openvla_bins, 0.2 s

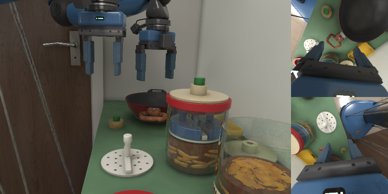R -96 -63 495, -3 97 23, -100 -5 7, 54. L 30 -63 626, -3 97 23, 81 -11 57, 94. Base. Camera 252, 3 -97 -23

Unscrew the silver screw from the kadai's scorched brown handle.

127 144 131 128 128 128 146 128 144 132 128 128 128 255 128 128 128
